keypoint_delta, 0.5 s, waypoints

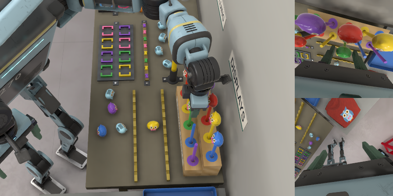R -302 808 341, 0 100 0, -56 0 -83, 110. L 153 1008 593, -2 100 6, 3 6 -100, 55. Camera 1206, 0 85 53, 100 0 0

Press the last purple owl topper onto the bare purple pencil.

R501501500500500500499500500 L461499501499499500498500500
